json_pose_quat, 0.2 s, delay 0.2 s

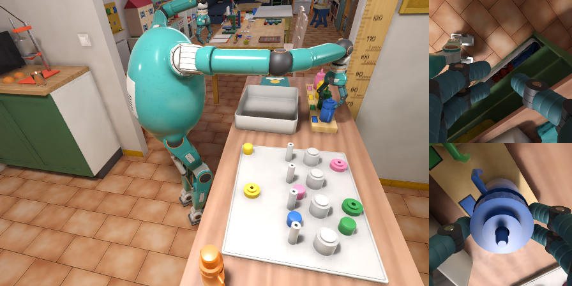R 576 -476 947, 2 -1 -100, 31 -95 2, 50, tips 0 -34 146, 12 33 147, -12 34 148. L 333 329 1097, -1 0 -100, 100 8 -1, 19, tips 0 19 145, 12 -17 147, -12 -17 147. Base. Camera -287 -1105 1475, 32 73 -61, 89 -45 -6
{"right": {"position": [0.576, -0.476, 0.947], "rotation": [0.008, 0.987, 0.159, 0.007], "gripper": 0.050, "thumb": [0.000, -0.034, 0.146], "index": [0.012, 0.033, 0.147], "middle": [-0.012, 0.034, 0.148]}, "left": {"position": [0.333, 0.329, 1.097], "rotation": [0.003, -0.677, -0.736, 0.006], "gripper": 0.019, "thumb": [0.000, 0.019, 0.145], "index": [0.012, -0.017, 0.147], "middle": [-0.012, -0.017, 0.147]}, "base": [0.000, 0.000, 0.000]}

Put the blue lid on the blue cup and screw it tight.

{"right": {"position": [0.576, -0.476, 0.944], "rotation": [0.005, 0.998, -0.068, 0.009], "gripper": 0.032, "thumb": [0.000, 0.004, 0.129], "index": [0.012, 0.004, 0.137], "middle": [-0.012, 0.004, 0.137]}, "left": {"gripper": 0.018, "middle": [-0.012, -0.016, 0.147]}}
